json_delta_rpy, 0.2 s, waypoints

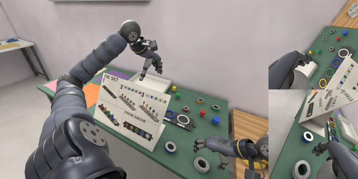R 488 89 85, 0 0 -100, -12 99 0, 79, tips 15 0 124, 23 94 125, 6 94 125, -10 40 66, -21 39 60. L 454 435 333, 0 0 -100, -100 0 0, 96, tips 15 12 123, 21 -106 124, 4 -106 125, -13 -107 122, -28 -104 102. Base. Head 55 36. Camera 101 72 612, 46 66 -59, 82 -57 0

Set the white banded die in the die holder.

{"right": {"position": {"x": -0.5, "y": 1.7, "z": -0.6}, "rotation": {"roll": 0.1, "pitch": 0.1, "yaw": 0.7}, "grip": 0.83, "thumb": {"thumb_x": 0.0, "thumb_y": -1.0, "thumb_z": 0.0}, "index": {"index_x": 0.1, "index_y": 0.0, "index_z": 0.0}, "middle": {"middle_x": 0.0, "middle_y": 0.2, "middle_z": 0.0}, "ring": {"ring_x": 0.0, "ring_y": 0.0, "ring_z": 0.1}, "little": {"little_x": 0.3, "little_y": -0.2, "little_z": 0.4}}, "left": {"position": {"x": 0.0, "y": -0.3, "z": 0.1}}}
